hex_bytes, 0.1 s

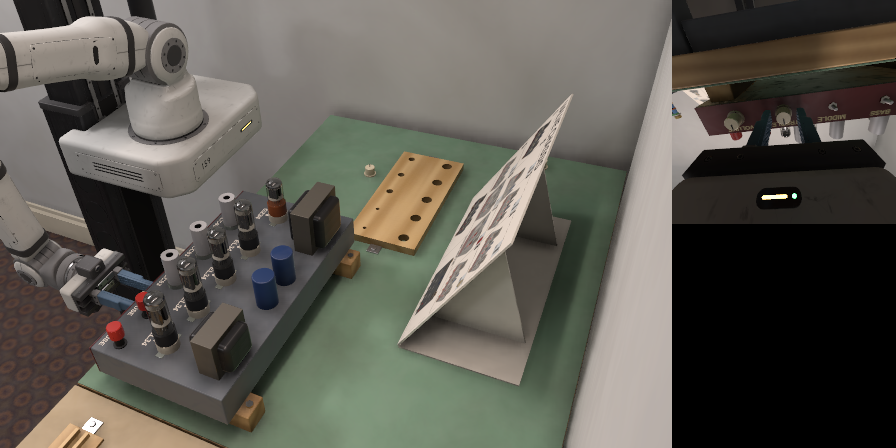R -362 736 751, 90 0 -43, 43 -4 90, 36. Base. Camera 795, -3 62 78, 100 6 0

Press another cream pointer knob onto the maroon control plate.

7A28647B3790868798A37800800800
